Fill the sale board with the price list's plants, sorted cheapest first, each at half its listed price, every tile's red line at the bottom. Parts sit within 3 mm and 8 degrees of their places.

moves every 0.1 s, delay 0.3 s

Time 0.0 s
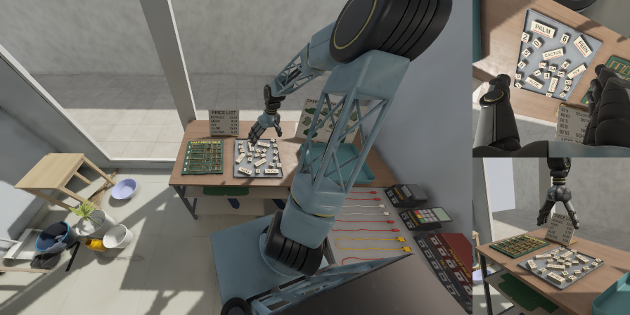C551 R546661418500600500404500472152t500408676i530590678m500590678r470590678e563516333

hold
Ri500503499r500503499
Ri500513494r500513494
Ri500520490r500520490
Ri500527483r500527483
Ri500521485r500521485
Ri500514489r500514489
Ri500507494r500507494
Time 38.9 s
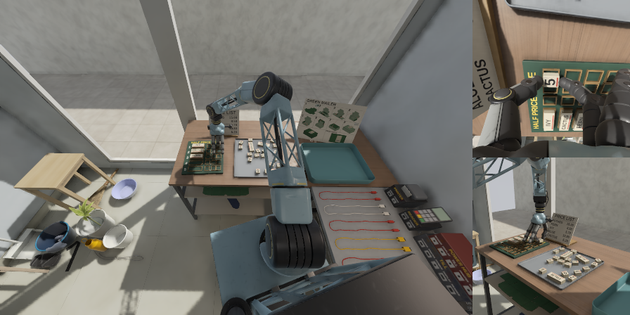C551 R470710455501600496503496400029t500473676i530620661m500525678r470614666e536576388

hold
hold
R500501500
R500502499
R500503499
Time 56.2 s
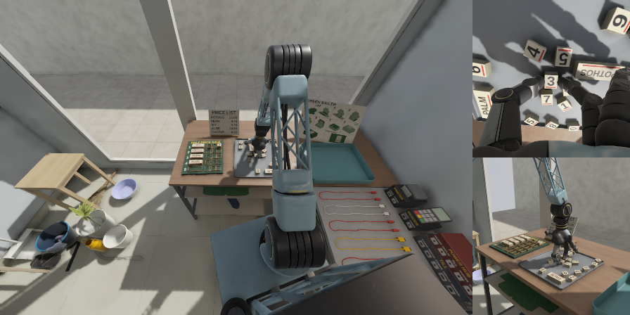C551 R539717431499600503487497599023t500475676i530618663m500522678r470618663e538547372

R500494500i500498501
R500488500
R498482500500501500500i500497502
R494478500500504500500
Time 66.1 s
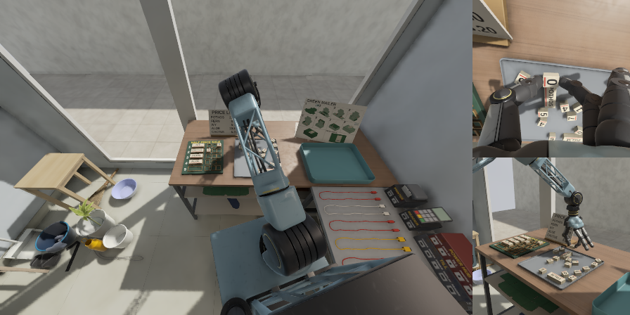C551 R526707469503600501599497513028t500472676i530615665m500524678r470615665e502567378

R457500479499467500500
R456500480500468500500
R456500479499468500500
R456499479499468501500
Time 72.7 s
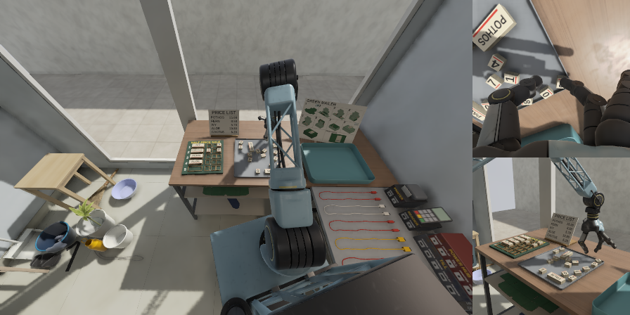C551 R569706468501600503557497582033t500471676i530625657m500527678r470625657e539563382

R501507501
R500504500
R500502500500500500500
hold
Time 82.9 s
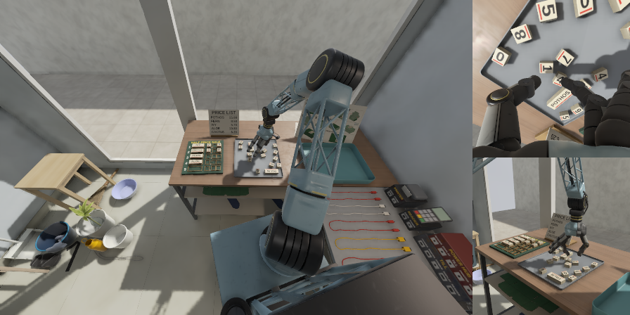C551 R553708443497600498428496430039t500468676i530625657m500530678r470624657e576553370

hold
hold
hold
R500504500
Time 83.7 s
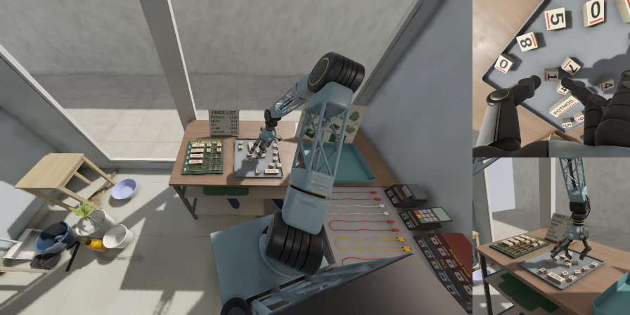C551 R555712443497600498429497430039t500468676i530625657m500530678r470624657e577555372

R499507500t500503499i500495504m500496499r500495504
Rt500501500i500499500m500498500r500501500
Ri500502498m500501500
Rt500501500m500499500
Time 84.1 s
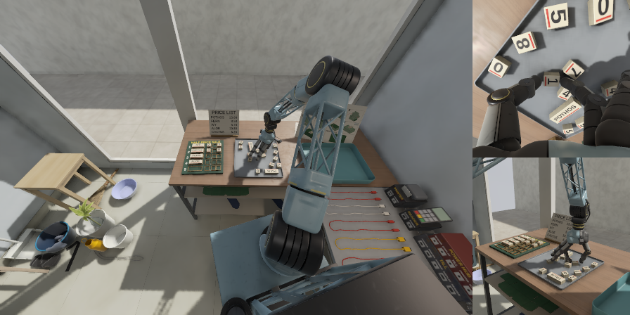C551 R555717443497600498429497430034t500470676i530623659m500527678r470623658e577558373

Rt500505500m500496500
hold
Rt500501500m500500501
Rt500500499i500496503m500498499r500497503
Ri500494505m500497499r500494505
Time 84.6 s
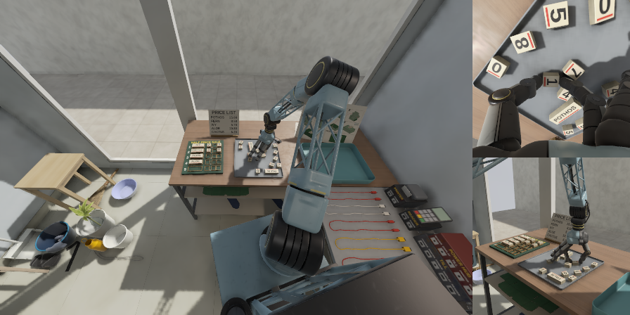C551 R555717443498600498429497430029t500472676i530625656m500525678r470624657e576558374

Rt500503500i500494505m500495499r500493506
Rt500503500i500496504m500496499
Ri500495504m500497499r500496503
Rr500497502
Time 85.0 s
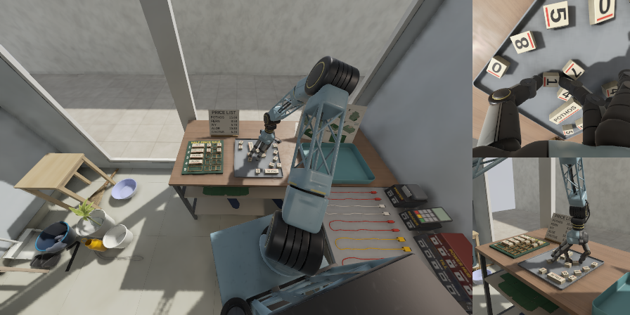C551 R555717443497600498429497430030t500472675i530621660m500525678r470621661e576558374

R500495500
R500488500r500499501
R499481499499501500500
R496478499499503500500
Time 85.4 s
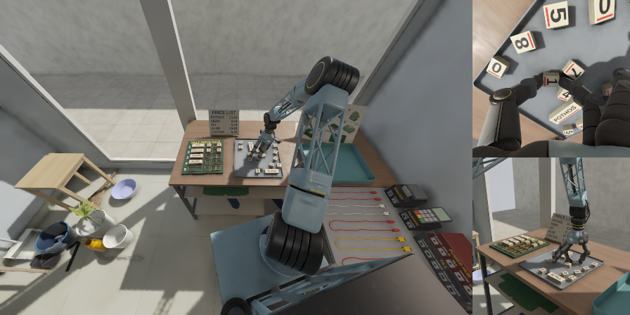C551 R555716443498600498429497430029t500472676i530615665m500524678r470615664e576558374

R485480500500510500500
R473486499500519500500
R461492500500527500500
R453498499500533500500
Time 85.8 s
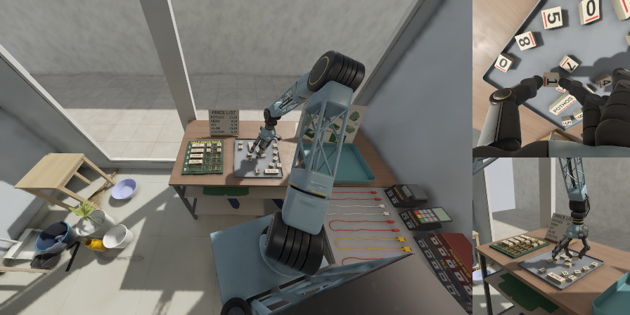C551 R552707442497600498424496435029t500472676i530615665m500524678r470615665e574552370

R450500499500535500500
R449499499500536500500
R449499500500536500500
R449500499500536500500
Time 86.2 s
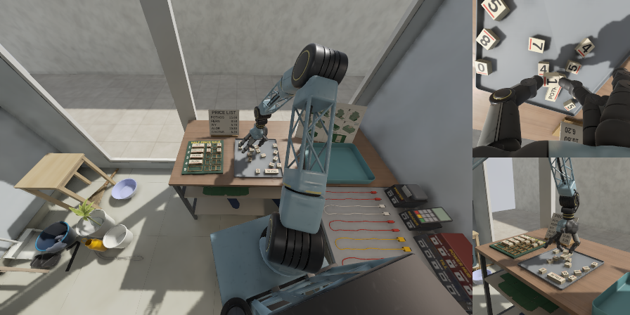C551 R533706442497600499403496477029t500472676i530615665m500524678r470615665e557548371

R448500499500536500500
R448500499500536500500
R449500499500537500500
R449500499500537500500
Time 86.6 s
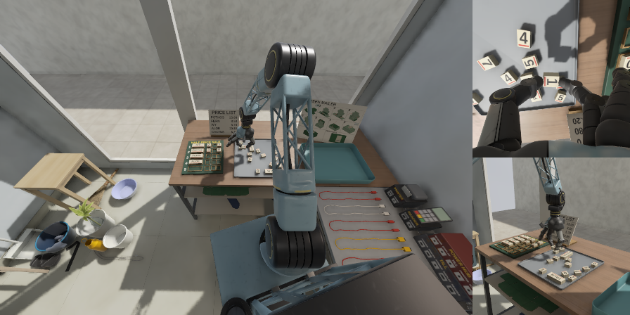C551 R510706442497600501406497533029t500472676i530615665m500524678r470615665e534547371

R449499499501536500500
R449500498501536500500e446506487
R449500499500536500500e447509486
R450501499500534500500
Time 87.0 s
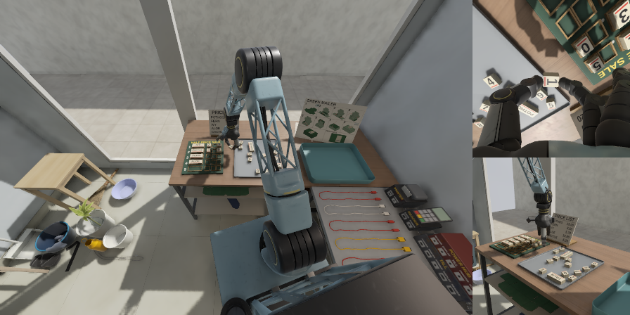C551 R488705442498600502438497578029t500472676i530615665m500524678r470615665e512548368

R458503500500529500500
R469507499500522500500
R482509500501513500500
R493511500501506500500
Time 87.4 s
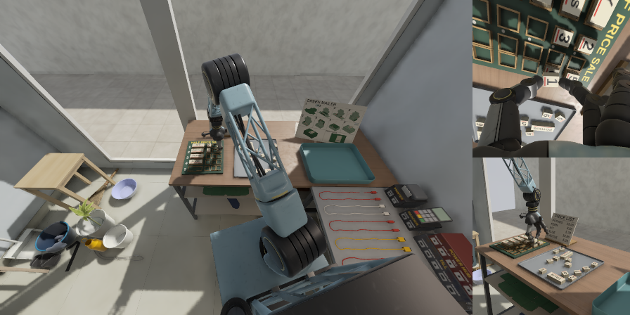C551 R467706442500600503484497599029t500472676i530615665m500524678r470615665e491554363

R499508500
R500506500
R500503500
hold
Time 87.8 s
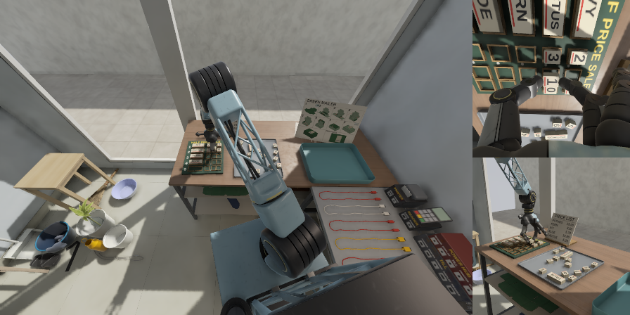C551 R462710442501600503497497600029t500472676i530615665m500524678r470615665e485558363

R501500500500500501500
hold
hold
hold
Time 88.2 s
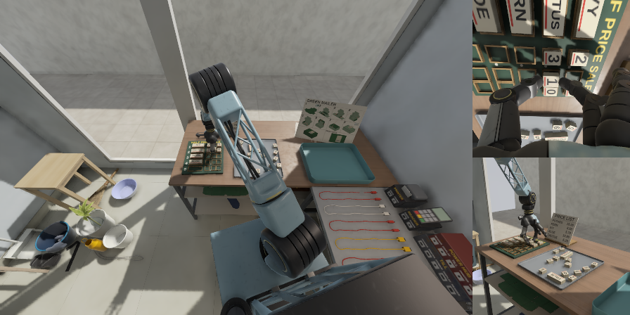C551 R462711442500600503497497600029t500472676i530615665m500524678r470615665e485558363

R500501500
R500503500
R500504500
R500504500
R500503500
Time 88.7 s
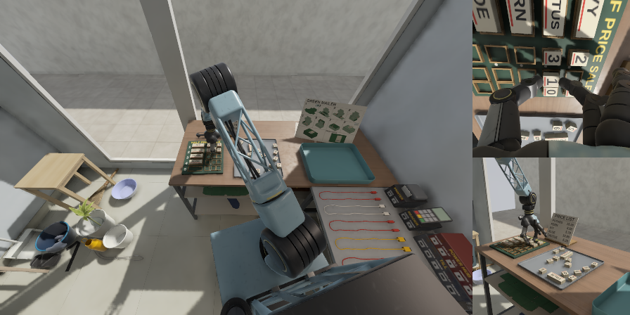C551 R462712442500600503497497600029t500472676i530615665m500524678r470615665e485558364

R500502500
R500501500t500501500m500499500
Rt500499500m500501500
hold
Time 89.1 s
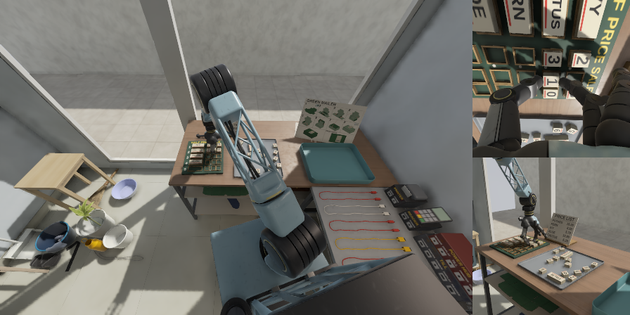C551 R462713442500600503497497600029t500472676i530615665m500525678r470615665e485559364

Rt500499500m500501500
Rt500498500m500501500
Rm500502500
Rr500501500
hold
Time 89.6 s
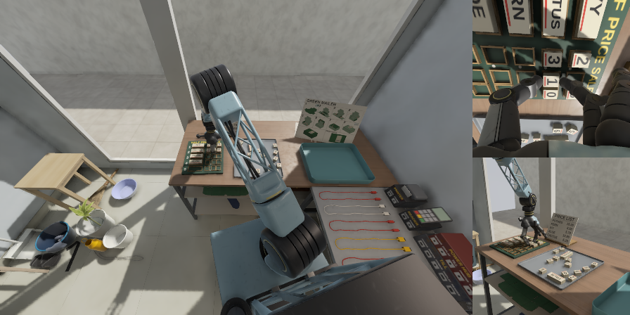C551 R462714442500600503497497600031t500471676i530615665m500526678r470615665e485559364

hold
R500496500t500498500
R501492500500501500500t500497500m500501500
R502487500500502500500i500504497m500502500r500505496
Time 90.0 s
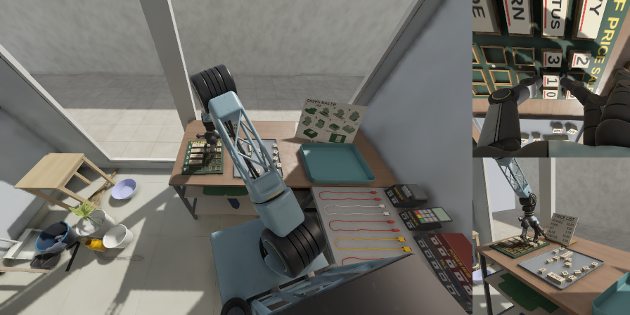C551 R462713442500600503497497600034t500470676i530615665m500528678r470615665e485559364

R506485501500504500500i500506495r500509493
R517487503500510500500i500507494
R530491505500518500500i500506495r500505496
R545495507500527500500r500504496
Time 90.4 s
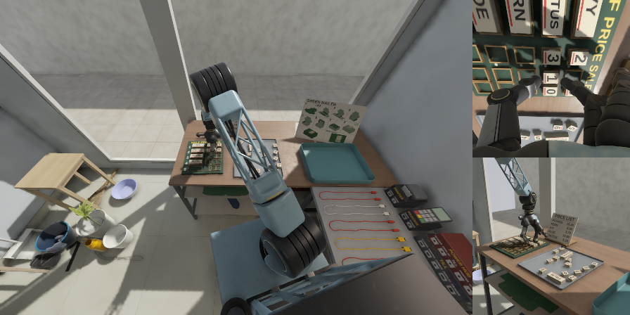C551 R463709442500600503499497600038t500468676i530617663m500529678r470615665e486556362

R554498509500534500500r500503497
R558500510499537500500i500501499r500503497
R559500510499537500500r500505496
R560501510500537499500
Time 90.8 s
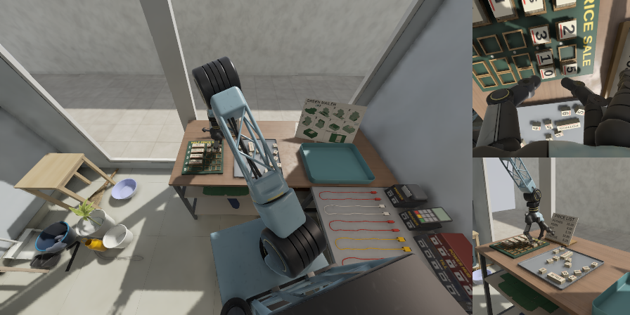C551 R478706444501600504532496595039t500468676i530624658m500530678r470622660e490553363

R560500510500537499500r500503497
R559500509500536500500
R557500509500535500500e509509511
R548503508500530499500
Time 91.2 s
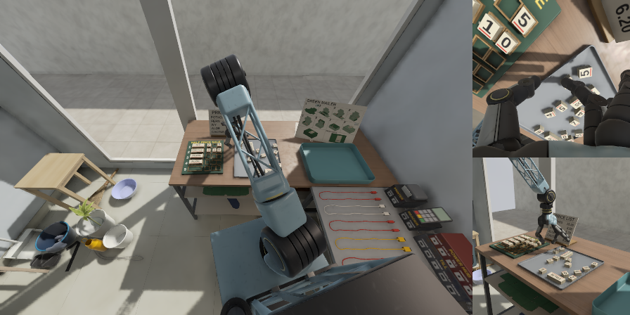C551 R504706449503600502578497562039t500468676i530624657m500530678r470625657e496555367

R535506506500522499500
R521508504500513499500
R510508502500506500500
R502507500
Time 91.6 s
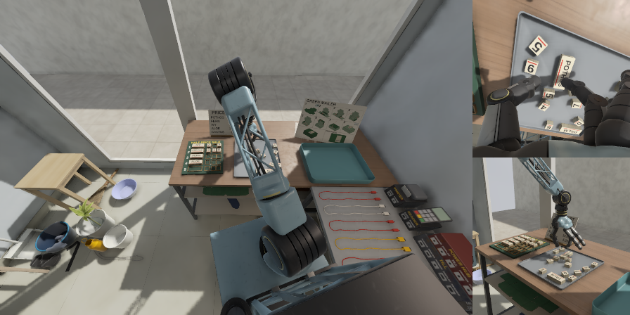C551 R527707452503600500598497517039t500468676i530624657m500530678r470625656e500559372

R500504500
R500502500
hold
hold
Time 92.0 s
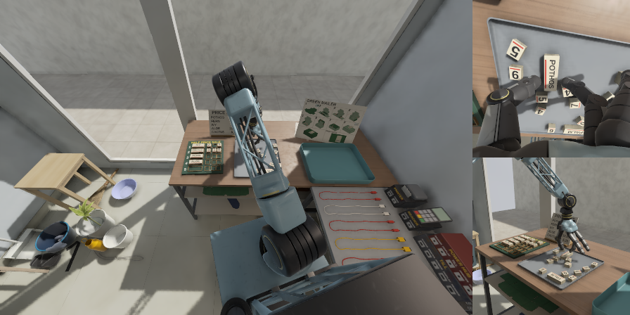C551 R531710453503600500600497508039t500468676i530624657m500530678r470625656e501562374

hold
R500503500
R500508500
R500511500
R500512499t500502500m500498500
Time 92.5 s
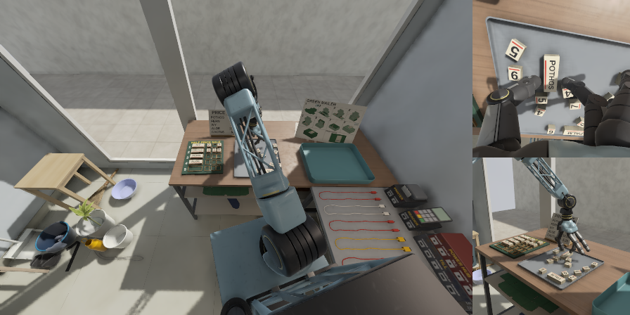C551 R531711453503600500600497509039t500468676i530624657m500530678r470625656e501562374

R500510499t500503499i500499501m500496499r500499501
R500507500t500503499i500496504m500495499r500494505
R500503500t500501500i500501500m500499500r500500501
R500501500t500501500
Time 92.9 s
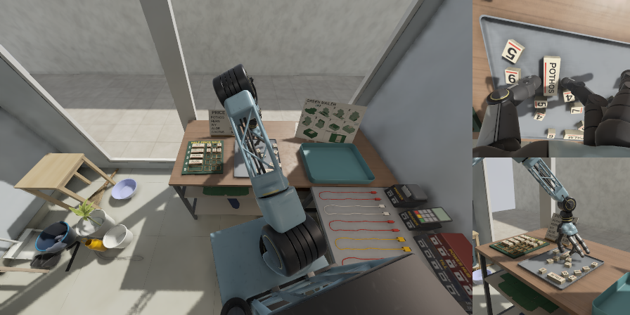C551 R531716453503600500600497509037t500468676i530624657m500529678r470625656e501565376

Rm500500501
Rt500504500m500496500
hold
Rt500504501
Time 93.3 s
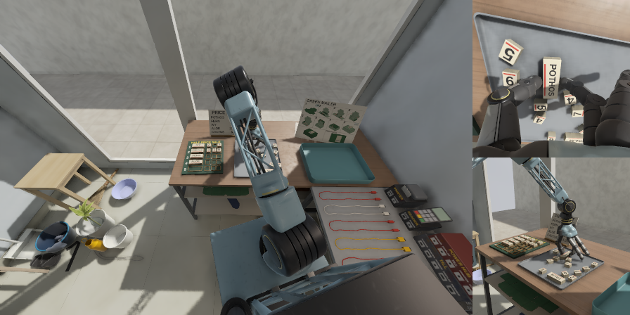C551 R531717453503600500600497509033t500470676i530624658m500527678r470624658e501566376

Rt500501500i500501499m500496499r500499501
Ri500498502r500495504
Rt500503499i500497503m500494499r500493506
Ri500496503r500493506
Rr500494505
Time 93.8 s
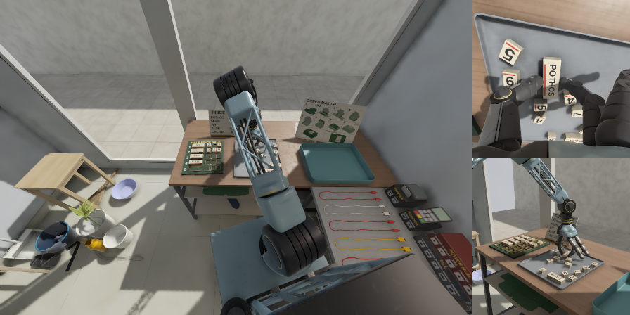C551 R531717453503600500600497509029t500472676i530623659m500525678r470624658e501566376

Ri500498502r500495504
Ri500495503
R500499500
R500494500
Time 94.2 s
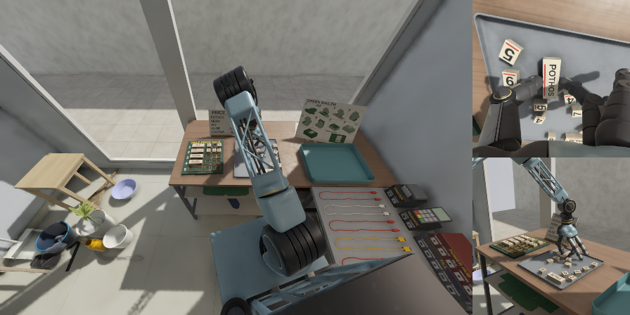C551 R531717453503600500600497509028t500472676i530618662m500524678r470616665e501566376

R500488500i500498501
R499482499500499500500
R495478497500498499500
R484480491500493499500
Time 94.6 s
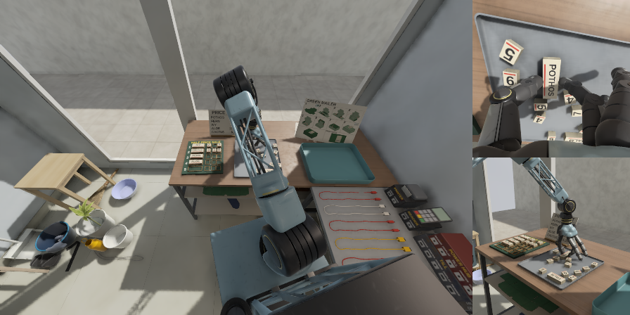C551 R531715453503600500600497509028t500472676i530613666m500524679r470613666e501564375

R471485486500488500500
R460492479499483500500
R451497475499478500500
R446500472499476499500
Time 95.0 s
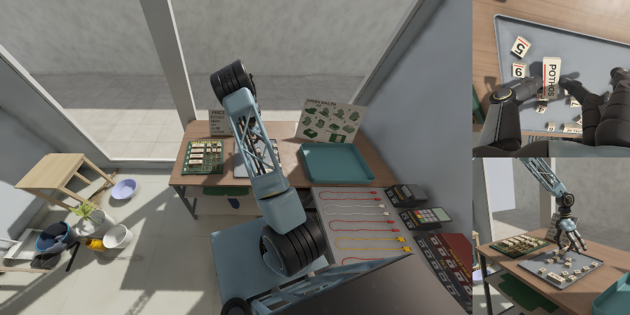C551 R526707450504600501599496516028t500472676i530612666m500524679r470613666e498557369

R446500471498477499500
R446500472498477500500
R445500472499476500500
R446500471499476500500
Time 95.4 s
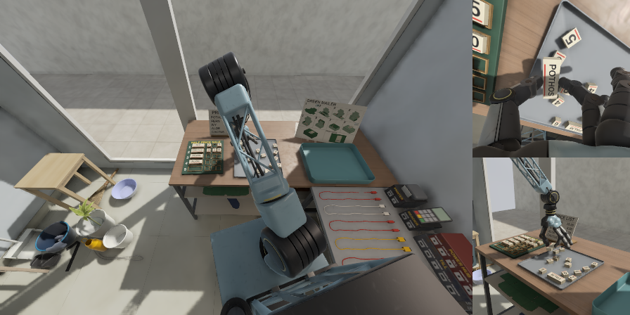C551 R504706439504600501588496548028t500472676i530612666m500524679r470613666e489551360

R445499471499477500500e478495478
R446500472499477500500e477496478
R446500471499477499500e480497480
R446500472499477499500e481498481
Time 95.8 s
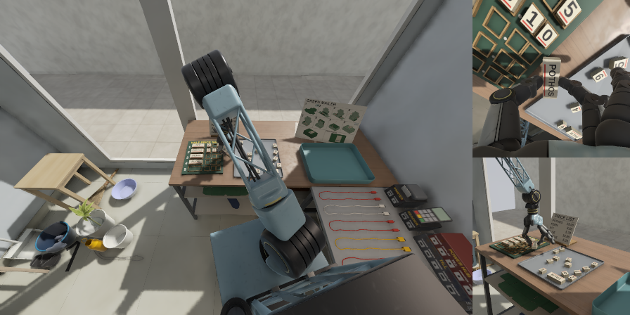C551 R480706427504600501565497576028t500472676i530612666m500524679r470613666e481547351

R446500472500476500500
R446500471500476500500
R448500472499478499500
R456503477499481499500
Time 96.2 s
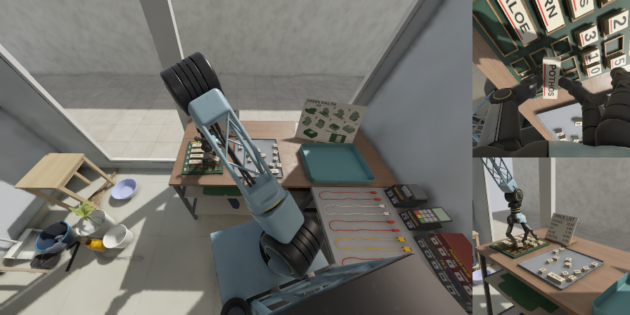C551 R459706416505600501538497592028t500472676i530612666m500524679r470613666e474547344

R467507483500486500500
R482509490500492501500
R492509496500496501500
R498508500
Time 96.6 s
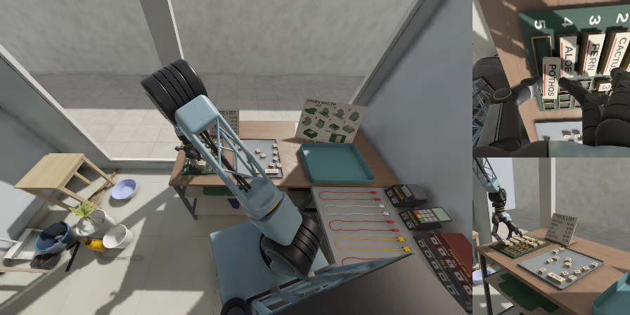C551 R436707403506600503503497600028t500472676i530612666m500524679r470613666e465548336

R500506500
hold
hold
hold
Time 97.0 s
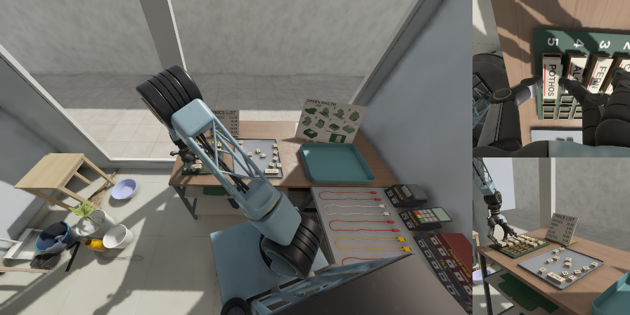C551 R432710402505600503497497600028t500472676i530612666m500524679r470613666e463550337

R500501500
R500502501
R500503501
R500503501
R500503500
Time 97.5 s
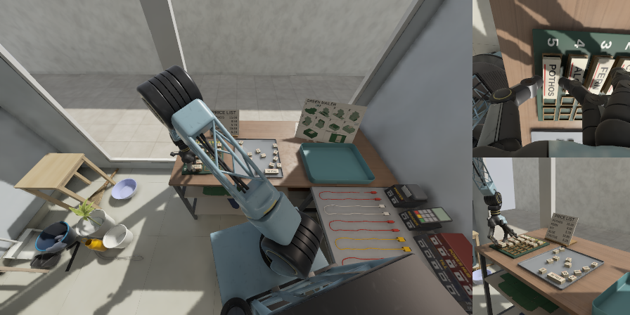C551 R432711402505600503497497600028t500472676i530612666m500524679r470613666e463551337

R499502499
R499502499500500502500
R501502500500500505500
R502501501500500505500t500502499m500498499
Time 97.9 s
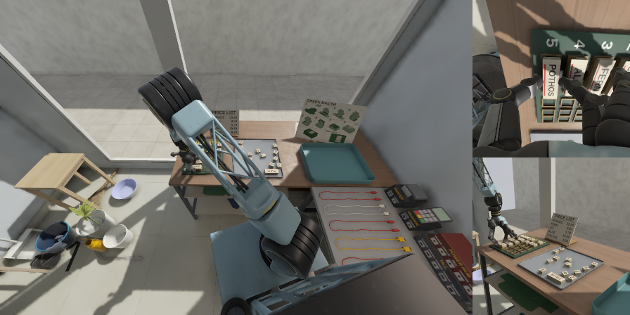C551 R432713402505600503497497600028t500472676i530612666m500524679r470613666e463552338

Rt500499500m500499500
Rm500501500
Rt500499500
Rt500499500m500501500
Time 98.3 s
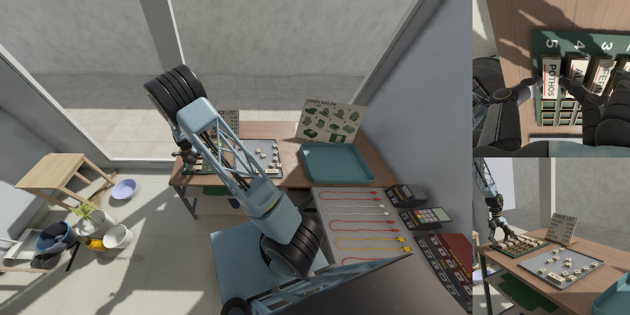C551 R432713402500600503498497600028t500472676i530612666m500524679r470613666e466551340

R501500500t500498500m500502500
Rt500498500m500504500
Rt500499500m500504500
Rm500504500
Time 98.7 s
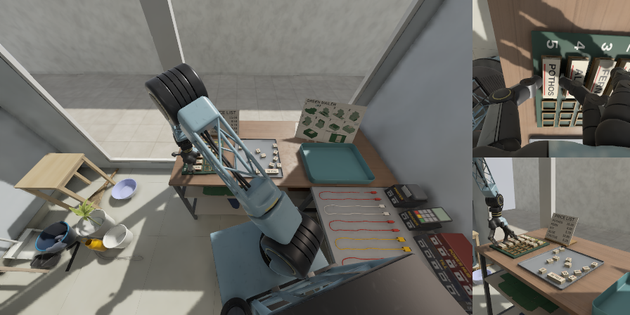C551 R432713402500600503498497600030t500471676i530612666m500525679r470613666e466551341

Rm500504500
Rm500504501
Rm500505501
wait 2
R500497501
R500492501
R502488501500501500500m500504501
R505486503500503500500t500502500i500513491m500499500r500512490
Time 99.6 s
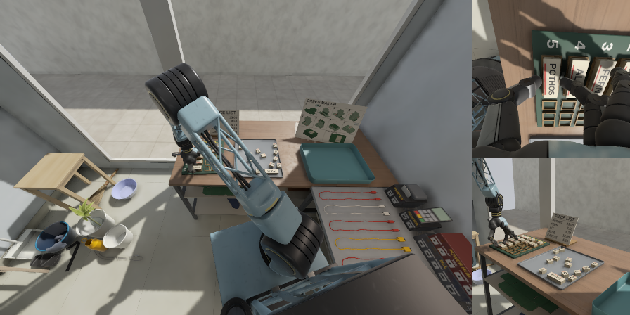C551 R432713402500600503498497600035t500469676i530612666m500528678r470613666e466550341

R514487511500511500500t500504499i500510493m500494498r500509493
R525490520500519500500t500501500i500509493m500497500r500509492
R537495529500528500500m500498500
R546498536500534500500
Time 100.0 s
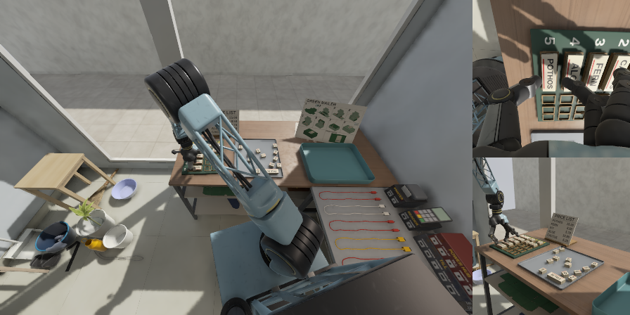C551 R435707404500600504505496600035t500471676i530622659m500529678r470621660e469547339

R549500539500537500500
R550500539500537500500
R550500538500537500500
R550500539500538500500
